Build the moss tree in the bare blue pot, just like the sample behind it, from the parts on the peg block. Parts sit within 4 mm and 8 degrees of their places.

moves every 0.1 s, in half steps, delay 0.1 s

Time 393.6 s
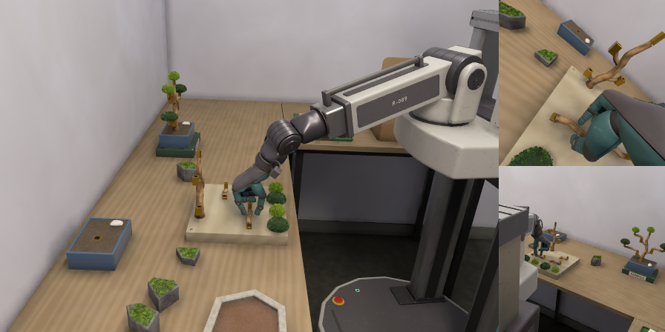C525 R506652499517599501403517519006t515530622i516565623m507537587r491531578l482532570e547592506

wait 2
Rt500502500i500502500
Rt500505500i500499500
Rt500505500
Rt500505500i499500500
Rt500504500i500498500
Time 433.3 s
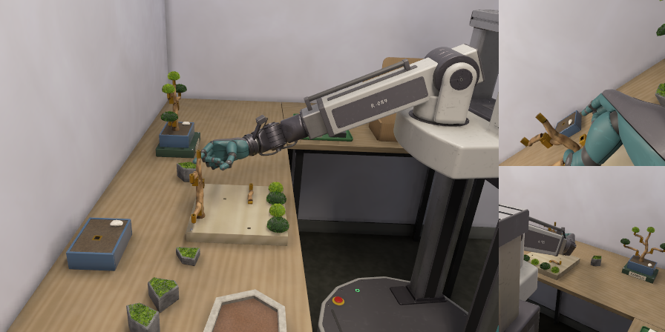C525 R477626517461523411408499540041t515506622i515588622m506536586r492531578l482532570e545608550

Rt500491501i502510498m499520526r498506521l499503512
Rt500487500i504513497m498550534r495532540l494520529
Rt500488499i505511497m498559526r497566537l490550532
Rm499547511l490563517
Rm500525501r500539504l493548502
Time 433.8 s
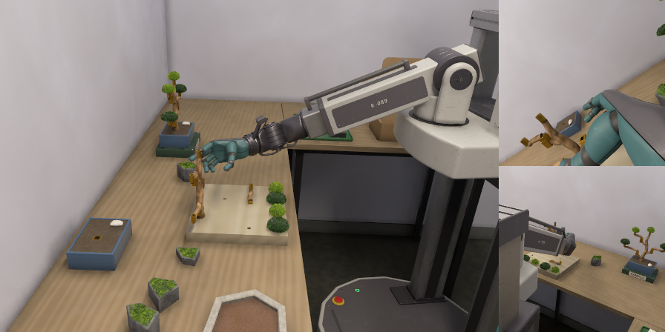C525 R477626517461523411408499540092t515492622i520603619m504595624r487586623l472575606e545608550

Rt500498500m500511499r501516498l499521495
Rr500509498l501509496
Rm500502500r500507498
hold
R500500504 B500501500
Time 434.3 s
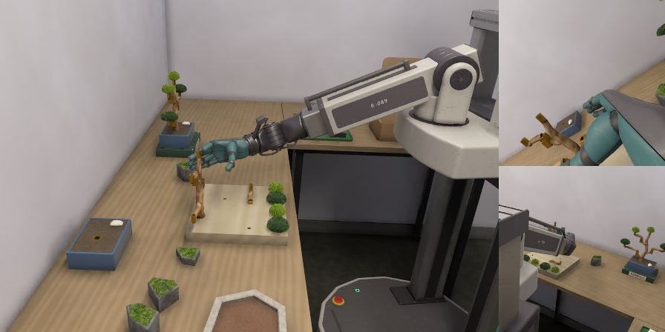C525 R477626517461523411408499540093t515490622i521603619m504605623r488605620l471601599e545608550

R500500506 B500502500
R498500506 B501503500
R498500508 B501504500
R498502510 B501505500
R500500510 B501505500
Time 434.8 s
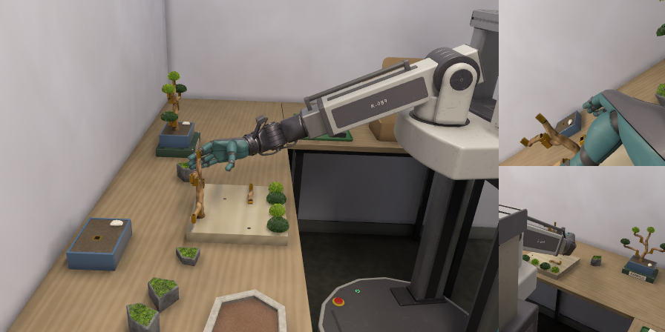C525 R477626517461523411408499540093t515490622i521603619m504605623r488606619l472601599e545608550

R500500512 B501506500
R498500514 B501506500
R498500514 B501507500
R498500516 B501508500
R500500518 B501509500
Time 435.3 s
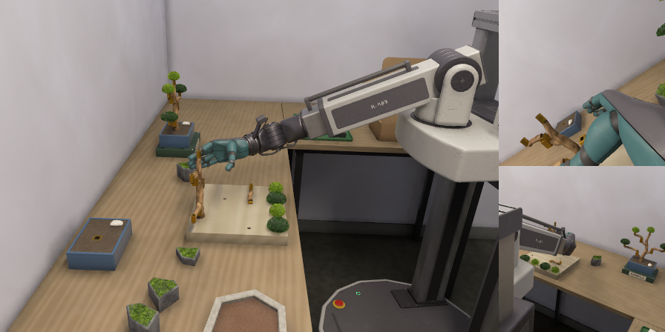C525 R477625517461523411408499540093t515490622i521603619m504605623r488606619l472601599e545608549

R500500518 B502509500
R500502520 B502509500
R498502522 B502510500
R500500524 B502511500
R500500522 B502511500
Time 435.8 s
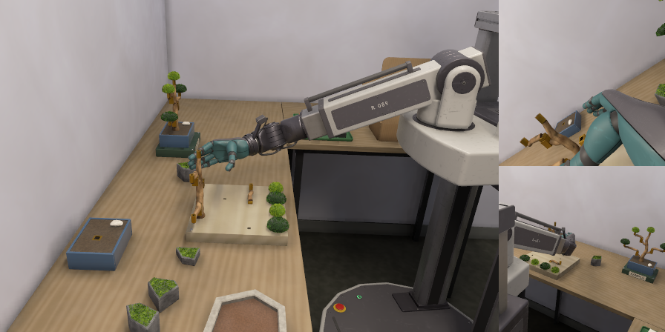C525 R477625518461523411408499540093t515490622i521603619m504605623r488606619l472601599e545608548

R500500524 B502512500
R498500526 B502513500
R498500526 B502513500
R500502526 B502513500
R501502530 B503514500
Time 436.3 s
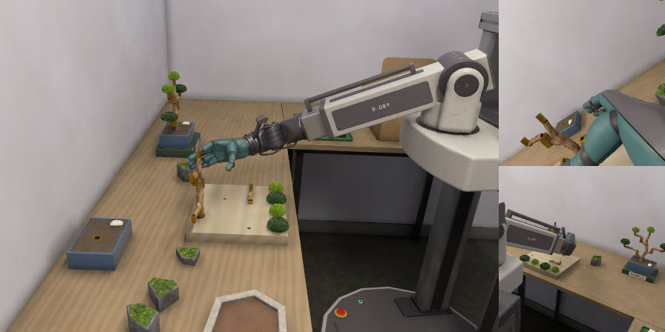C525 R477625517461523411408499540093t515490622i521603619m504605623r488606619l472601599e545608547

R501500530 B503515500
R501500530 B502515500
R501500530 B502515500
R501500530 B503515500
R501500532 B503516500
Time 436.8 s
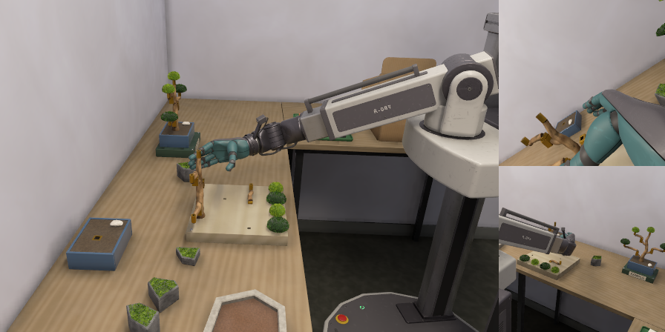C525 R477625518461523411408499540093t515490622i521603619m504605623r488606619l472601599e544608545

R501502532 B503516500
R501500534 B503516500
R501500534 B503516500
R501500534 B503517500
R501502534 B503517500
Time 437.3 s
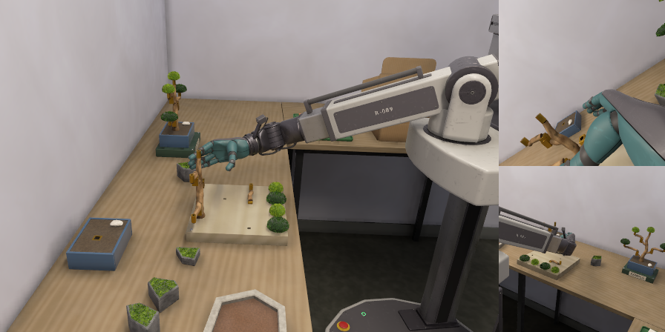C525 R477625518461523411408499540093t515490622i521603619m504605623r488606619l472601599e544608544

R501502534 B503517500
R501500536 B503517500
R501500536 B503517500
R501500534 B503517500
R501502534 B503518500
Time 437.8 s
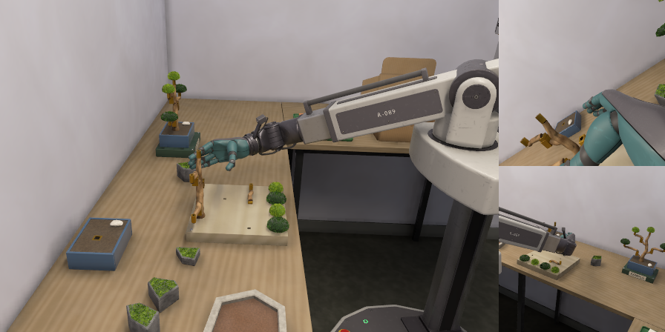C525 R477625518461523411408499540093t515490622i521603619m504605623r488606619l472601599e543608542

R501502534 B503518500
R501500534 B503517500
R501500536 B503517500
R501500534 B503517500
R501500534 B503517500
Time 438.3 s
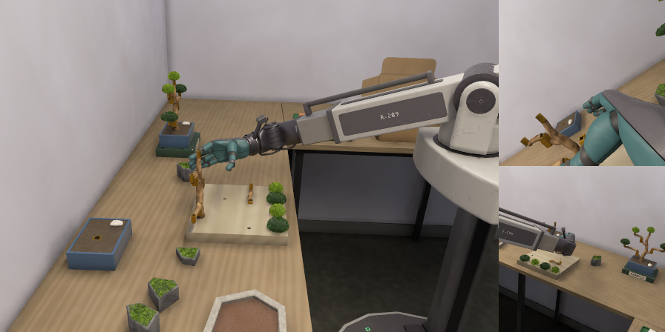C525 R477625518461523411408499540093t515490622i521603619m504605623r488606619l472601599e543608541

R501500534 B503517500
R499500532 B503516500
R501500532 B503516500
R501502532 B502516500
R501502532 B502516500
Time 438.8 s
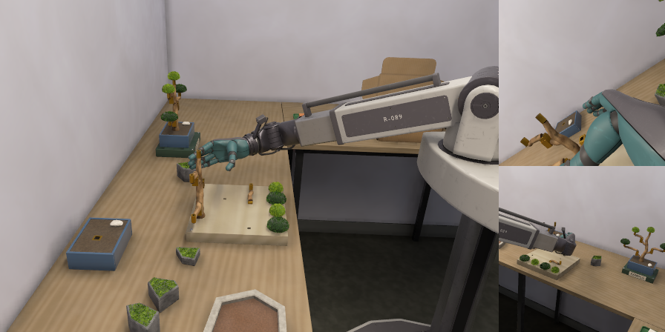C525 R477625518461523411408499540093t515490622i521603619m504605623r488606619l472601599e542609540

R501500530 B503515500
R501500528 B503515500
R499502530 B503515500
R501500528 B502514500
R500500526 B502513500
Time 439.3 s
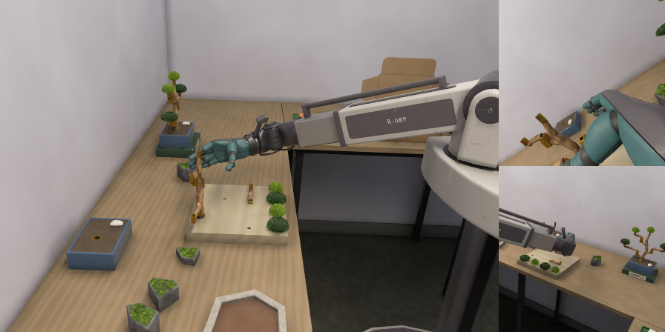C525 R477625517461523411408499540093t515490622i521603619m504605623r488606619l472601599e541609538

R501500528 B502513500
R500502526 B503513500
R500500524 B502512500
R498500522 B502512500
R500500522 B502511500
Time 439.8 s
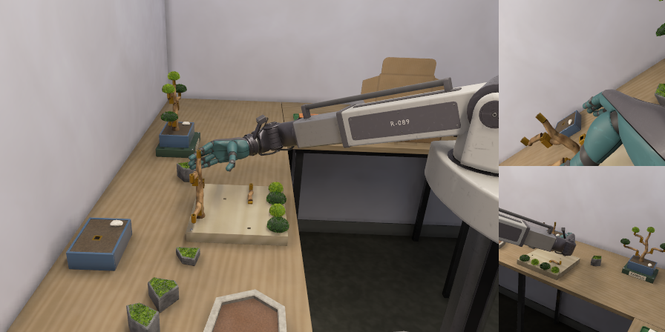C525 R477625518461523411408499540093t515490622i521603619m504605623r488606619l472601599e541609538

R500500520 B502511500
R498500520 B502510500
R498500518 B502509500
R500502518 B501509500
R500502518 B501508500
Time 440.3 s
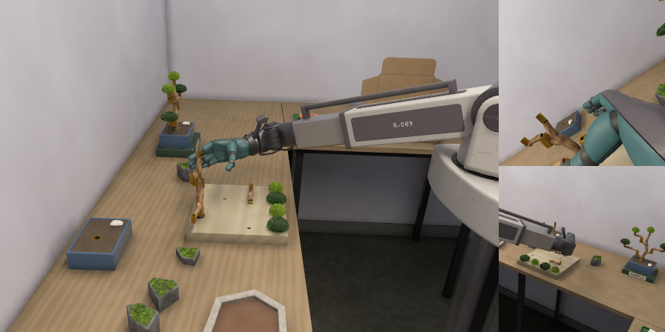C525 R477626518461523411408499540093t515490622i521603619m504605623r488606619l472601599e541609537

R500500514 B501507500
R498500512 B501507500
R498500510 B501506500
R498500510 B501505500
R498502510 B501505500
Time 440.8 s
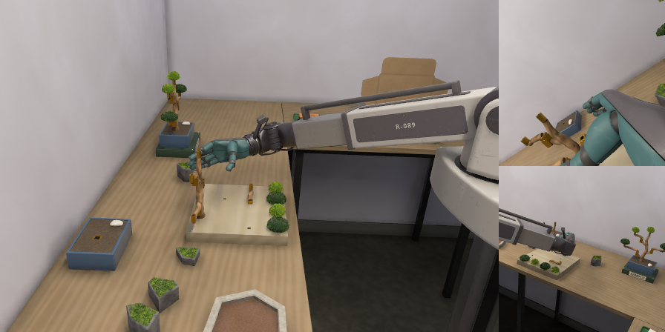C525 R477625518461523411408499540093t515490622i521603619m504605623r488606619l472601599e540609537

R500502508 B501504500
R500500504 B501503500
R498500504 B500502500
R498500504 B500502500
hold
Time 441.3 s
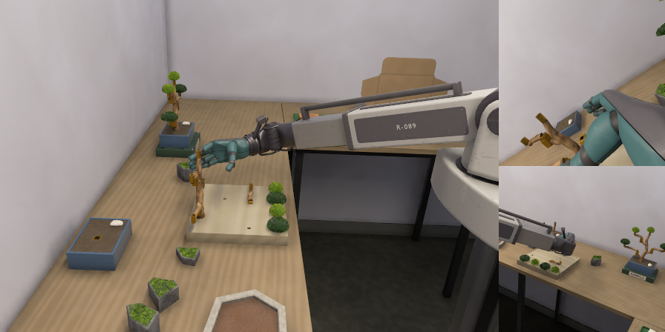C525 R477626517461523411408499540093t515490622i521603619m504605623r488606619l472601599e540610536

hold
hold
R494502492t500502500i500499500m500499500r500499500l500499500
R492504484t500505500i500496501m500495500r500495500l500497502
R490506480t500508500i500493502m500492500r500492500l500495503
R490506480t500510500i500491503m500490500r500490500l501493504
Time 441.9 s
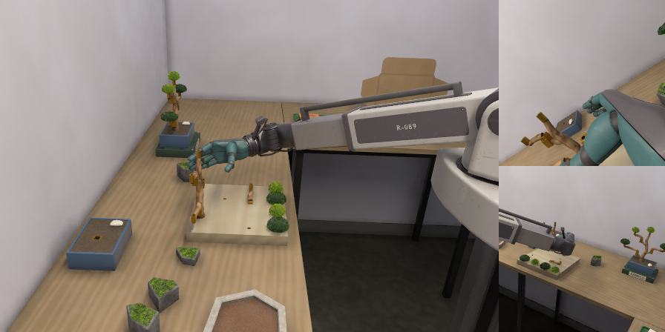C525 R476626515461523411408499540093t515493622i521601620m504602623r488603620l471599600e539610534

R490506480t500511500m500489500r500490500l501493503
R490504480t500511500i500494502m500489500r500489500l501493503
R490504482t500511500i500493501m500489500r500489500l500492503
R490504482t500510500i500491501m500489500r500489500l500492503
R490506480t500507500i500490501m500489500r500489500l500491502
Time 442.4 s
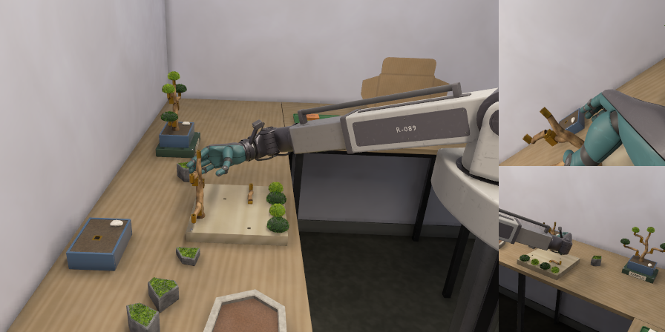C525 R474627511461523411408499540067t515507622i521591622m504587623r488588620l472589604e538611531

R490506480t500505500i500490500m500489500r500489500l500491502
R490506482502498498500t500505500i500489500m500488500r500489500l500490502
R490504482t500505500i500491500m500494500r500495500
R490504482t500507500i500495500m500495500r500495500l500493501
R492506482t500507500i500495500
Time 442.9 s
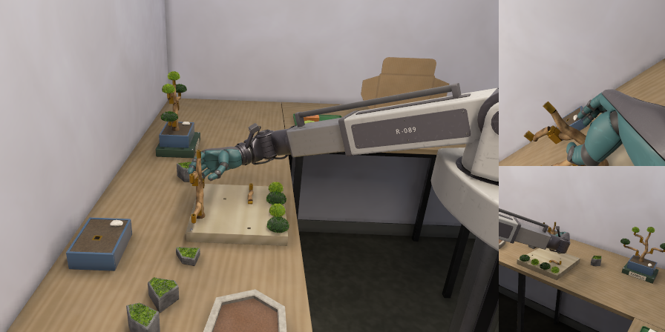C525 R472629505462524411408499539039t515518622i521574623m504571623r488572620l472575608e535612526

R494504488t500504500i500498500m500499500
Rt500503499i500493499m500498499l500503500
Rt501511497i500490499m500496499
Rt501512496i500488498m500492498r500491500
Rt501515495i500489498m500491498r500490500l501500500
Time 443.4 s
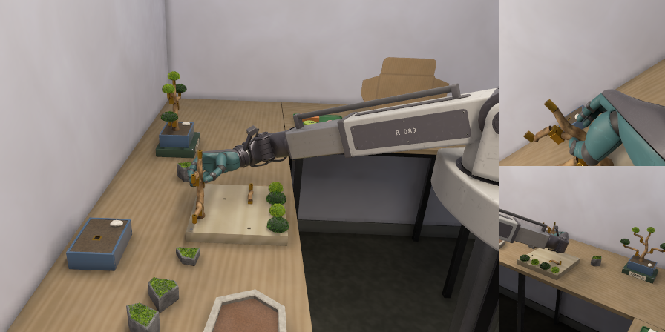C525 R471629503462524411408499539026t516526621i521566623m504568623r488569620l472574608e535612525

Rt501513495i500491498m500492498
Rt501513496i500492498m500494499
Rr500496499l500498500
Rt501514495i499493498m501495499r500495498
Rt501516495i499492498m501494499
Rt502516494l500497500
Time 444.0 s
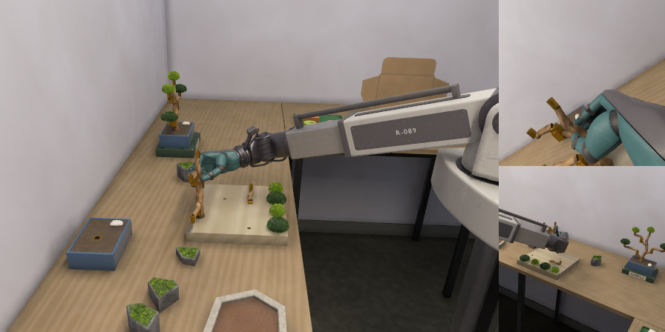C525 R471629503462524411408499539012t516532620i521558621m504560622r487560620l472574608e535612525

Rt502517494i500491498m500493498r500497499l500497500
Ri500491497m500492497
R498500496l500497500
Rt502518493
R498502498
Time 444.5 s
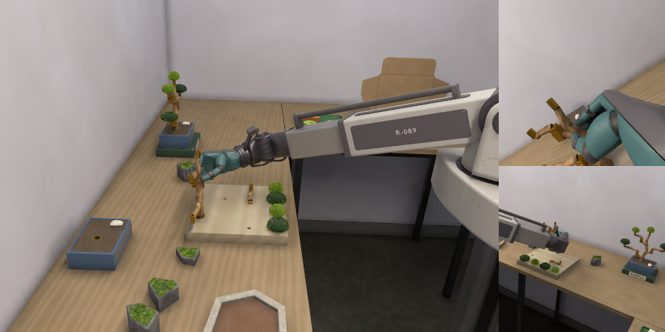C525 R471629503462524411408499539011t516532620i521557622m504559623r487560619l472572608e535612525

hold
hold
R498498500498498500500
R500492502498496502500
R500486502498496502500
R500480500498496500500
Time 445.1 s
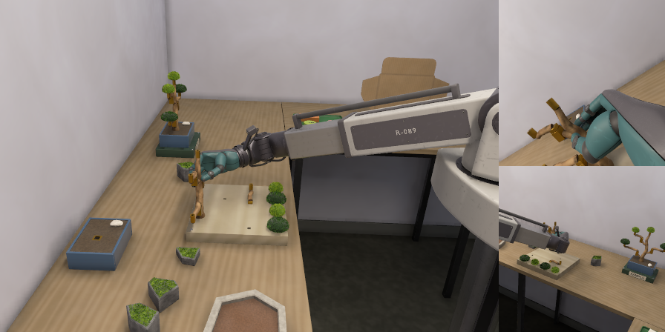C525 R471629504463523410407498537011t515532620i521557621m504559623r487559619l472571608e534612526

R500474500t503519492i499491497m501492497r501499500l499499500
R498470500
R498466500
R496464498
R484460492498500504500t502518493m500492497r500497499l501497500
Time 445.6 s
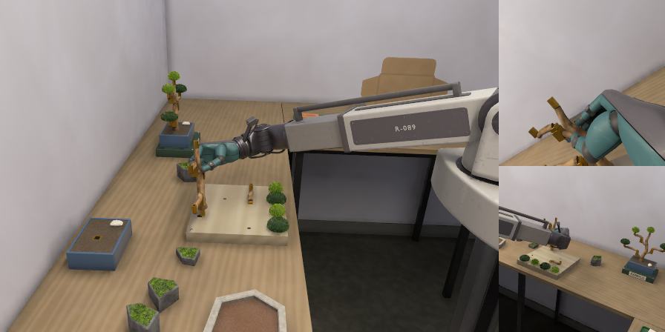C525 R471620504465522409407499536011t517532620i521557622m505559623r488558619l471569608e534605526

R468458483496500506500
R443462471492500508500
R425470459490500510500
R415482456490500512500
R413488454492500510500t500519493i500490497m500492497r500500501
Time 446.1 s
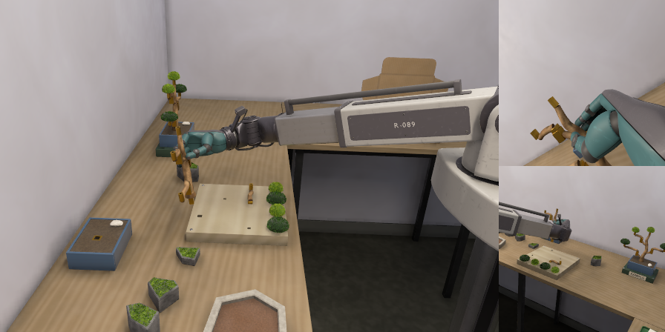C525 R458610496464515408407494535010t517533620i521557622m504558623r488557619l472566608e520602520

R413494454492502508500
R411500454492502508500
R411508454492500508500t500520492i499487496m501489496r500497499
R413516454492500508500t501510497i499490497m501494499r500496499
R417524456490502506500t501510497m500496500
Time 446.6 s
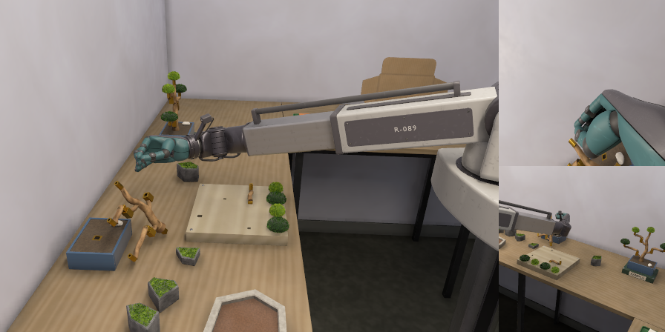C525 R437609485464506407407489535000t516544617i521553621m504550620r488556620l472566608e502606513

R435526465492502504500t499494505i501499500m500503503r500498500l500498500
R468516483t499497504i501500500m499502502r500498501l500496500
Rt500498503
Rt500503501r500499500l500496500
R500500500500500500500i500501500l500497500
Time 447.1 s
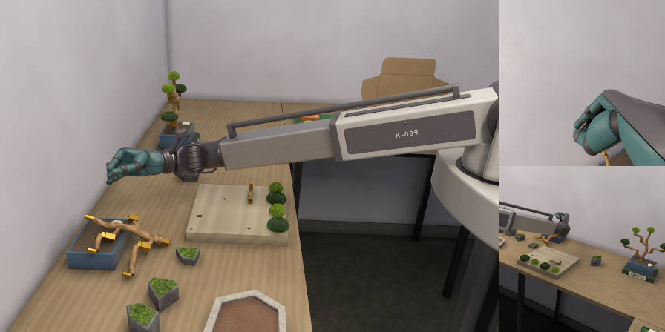C525 R424613478463500407408488536000t515540622i521552620m504551623r488552620l472563608e490613507

R498500500t500495502i500510502m501498498r500499499
Rt500480503i500526503m502491488r501491493l502494499
Rt500465503i498541500m502486475r503482479l507482490
Rt500458499i496538497m502489470r503482468l509474475
Rt500467497i495522496m502495478r502489466l507479469
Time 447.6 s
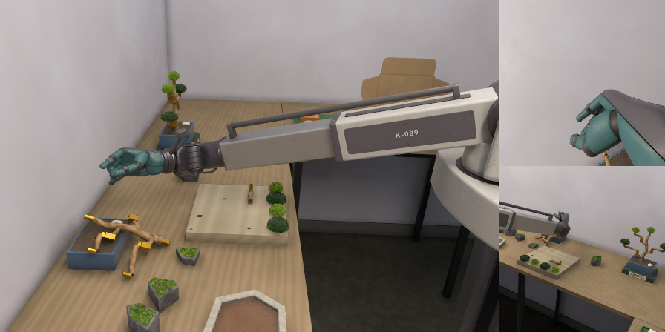C525 R423613478463500407408488536029t515517626i521585623m506539606r490538606l477549603e489613507

Ri496512496m500499490l503489473
Rt502490498m500500496l502497485
Rt499496499i499504499m499500497
R500500502502500496500t500501499i499500500l502500497
R502500506510500486500t499506500i499496502m500500498
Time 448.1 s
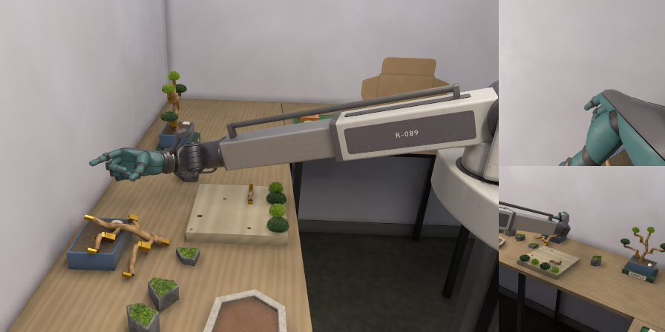C525 R423613478463501407408488536064t515490622i516603619m506536588r491531578l481532572e489612507

R506500510522500476500t500509500i499492503
R506500508533502461500t500510500i500491503
R506504502539506453500t500511500i500491502
R506506496543510449500t500511500i500491502
R506512492547514449500t500511500i500490502
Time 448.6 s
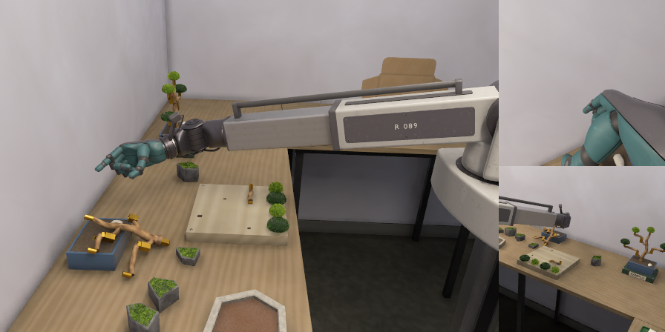C525 R425615479467535413408508538045t515504622i515592622m506536587r491531578l481532571e491591504

R506520488547518451500t500509500i500491501
R506528482547520455500t500506500i500490501
R506534476549522457500t500504500i500490500
R505536472551526459500t500504500i500489500
R503538472553530463500t500505500i500493500
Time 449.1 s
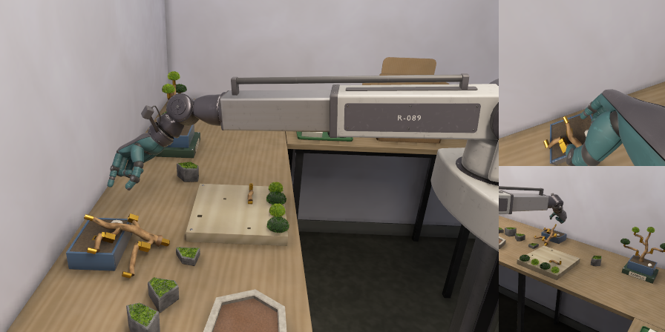C525 R427623476478579444424522561026t515515622i515577623m506536587r491531578l481532571e485577482

R504538474555532467500t500507500i500494500
R502536476555532471500t500507500
R500534476556534473500t500507500
R500532480556534477500t500502499i500494499r500500499
R500532484552530481500i499500500r500500499
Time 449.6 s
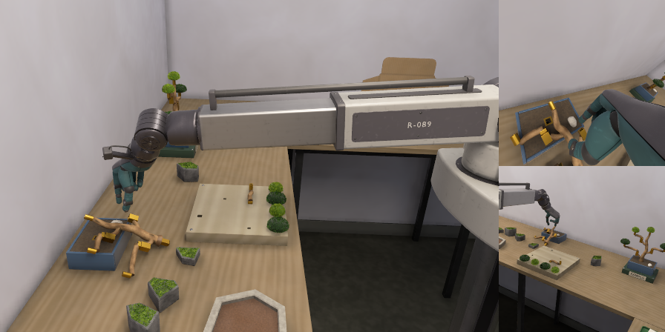C525 R429632472491599489449505586014t515523622i515569623m506536587r491531578l481532571e475579456

R500532488542524487500t500502500i500501500r501500500
R500530492528516491500t500502500r500500501
R500518498514508496500r499500500
Rr499500500
hold
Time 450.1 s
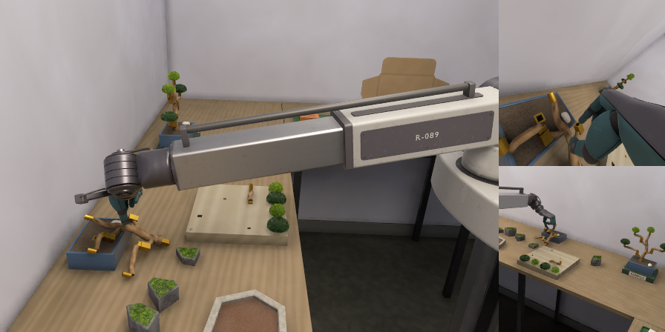C525 R429638470501598522465480592012t515526622i515569623m506536587r491531578l482532571e466591438

hold
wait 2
R502502502
R502502504
hold
hold
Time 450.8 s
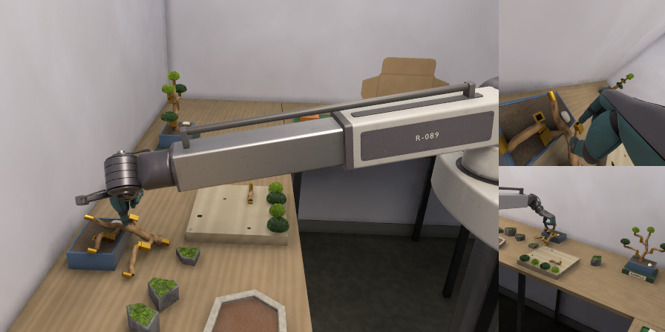C525 R429639471501598522465480592012t515526622i515569623m506536587r491531578l482532571e466592438

R500520504498500500500
R500538510
R500544512498498500500
R500540510498498500500
R500526506
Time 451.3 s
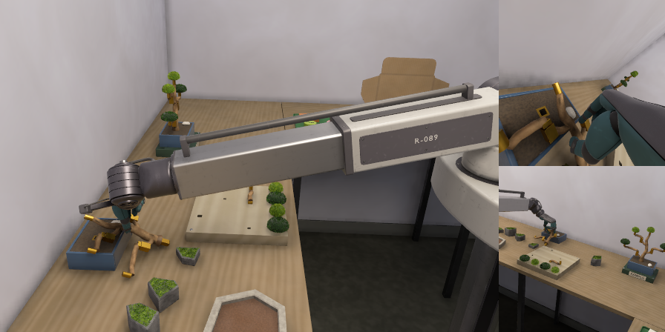C525 R429648473501598520465481592012t515526622i515569623m506536587r491531578l482532571e466599441

hold
R500500500
Rt500501500i500499500
Rt500505500i500496500
hold
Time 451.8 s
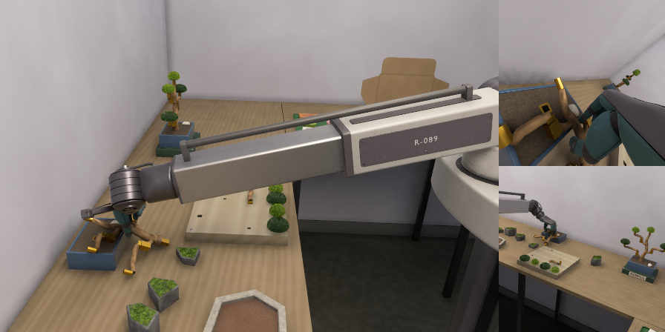C525 R429649473501598520465481592011t515526622i515568623m506536587r491531578l482532571e466600441

Rt500504500i500495499
Rt500504500i501495499
Rt500504500i501497499
Rt500504500i500505501
Rt500505498i499500500r500500499
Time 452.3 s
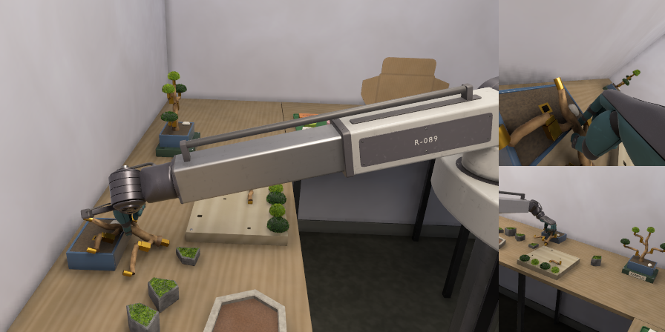C525 R429649473501598520465481592002t515532622i516563622m506536587r491531578l482532571e466600441

Rt502518492i502485496m500499496r501499496l501500497
Rt504528485i505470489m500498496l502499496
Rt504529484i506468487m500498496r500499496
Rm500498496r500499496l502500496
Rm500498496r500499496l501499496
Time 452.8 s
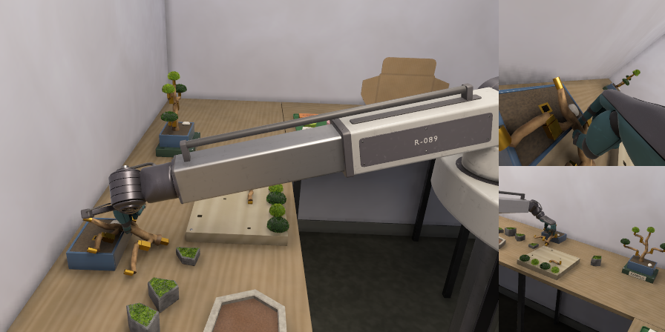C525 R430649473501598520465481592000t516538620i516563622m506534582r492530574l483531566e467600441

Rt504528485m500499496r500499496l501499496
Ri506469487m500499496r500499496l501499496
Rm500499496r500499496l501500496
Rm500499496r500499496
R498500500m500499496r500499496l500500498
Rm500499496r500500496l500500498
hold
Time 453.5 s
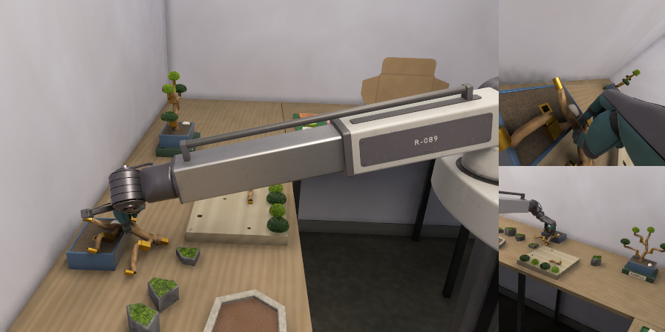C525 R429648473501598520465481592000t516538620i516563622m507532573r492528566l483530558e466600441

Rm500500497r500500497l501501499
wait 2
R498496500m500500498r500501498
R498492500
R500486502
R498484500t505522489i505473489
